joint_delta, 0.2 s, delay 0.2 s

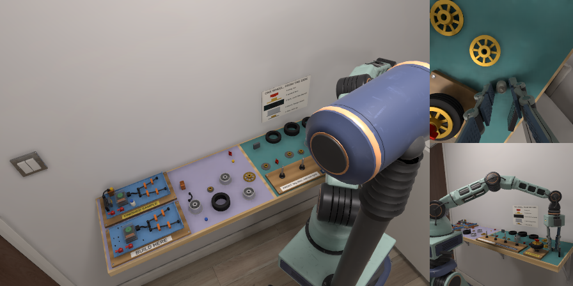R joints 60 62 -28 55 26 69 71, 225 -627 31, -1 1 -100, 42 -91 -1, 29. Torso joints 354. Base. Camera -143 514 1005, 57 -43 -70, -68 -72 -11

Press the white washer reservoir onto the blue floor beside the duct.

R500502501499501498500478 B500500500
